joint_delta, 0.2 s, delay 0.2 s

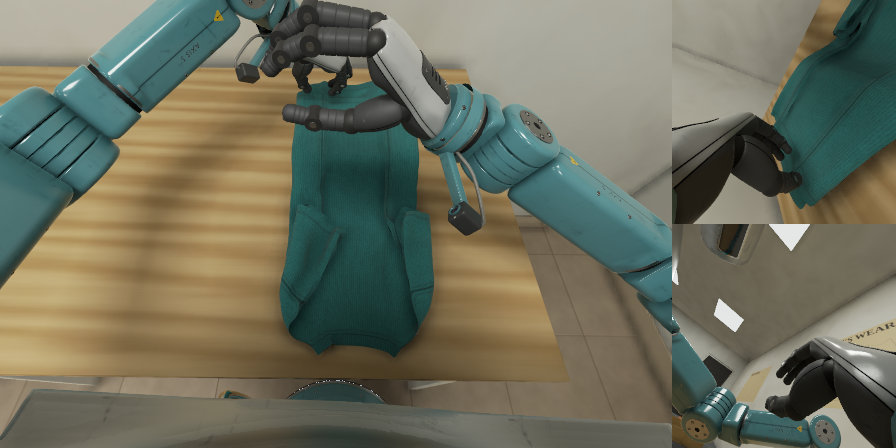R joints 53 34 -53 122 -20 16 91, 397 54 1101, 2 98 -20, 10 20 97, 30, tips 15 24 124, 21 69 125, 4 69 125. L joints 81 16 -57 68 -112 67 131, 667 56 910, 38 12 -92, -14 99 7, 30, tips 15 -25 124, 21 -69 125, 4 -69 125. Torso joints 232. Base. Camera 167 3 1269, 51 2 -86, 5 -100 0

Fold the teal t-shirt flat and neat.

R650505359516769248319501t500500500m500501500 L501500500500500501500501t500501500i500500500m500500500
